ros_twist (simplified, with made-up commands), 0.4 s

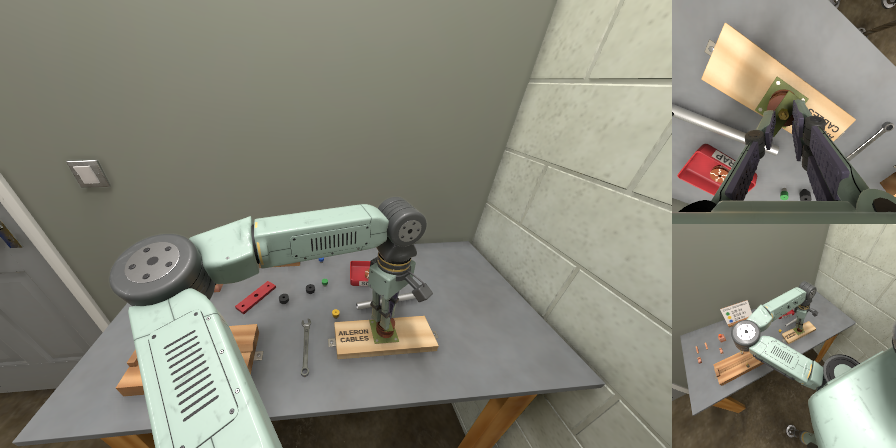R 616 -113 87, 0 0 -100, -64 77 0, 20. Base. Camera 246 0 548, 86 0 -51, 0 -100 0

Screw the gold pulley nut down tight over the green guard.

twist: {linear: {x: -0.009, y: 0.003, z: -0.001}, angular: {x: 0.01, y: 0.00, z: 1.83}}
gripper: {position: 0.020}
cmd_vel: {linear: {x: 0.000, y: 0.000}, angular: {z: 0.000}}
